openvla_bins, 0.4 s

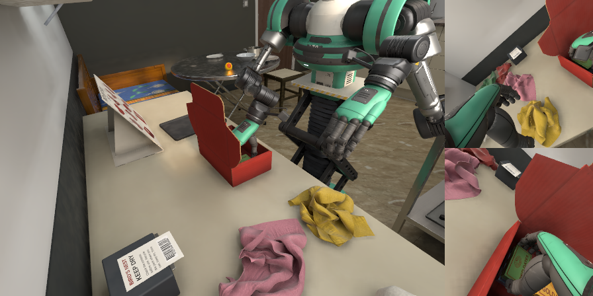R 71 43 767, 8 84 53, -86 33 -39, 71, tips 16 10 124, 21 95 125, 4 96 125, -13 94 121, -28 92 108. L 281 -9 537, 8 84 54, 86 -33 39, 78, tips 15 0 124, 21 -93 125, 4 -93 125, -13 -94 121, -27 -95 107. Base. Camera 1298, -8 -84 -54

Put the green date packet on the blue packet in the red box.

128 129 129 128 127 127 149 128 128 128 128 128 128 128 128 128 128 128 128 128 128 128 128 128 128 128 128 128 206 128 128 128 128 128 128 128 128 128 128 128 128 128 128 128 128 128 128
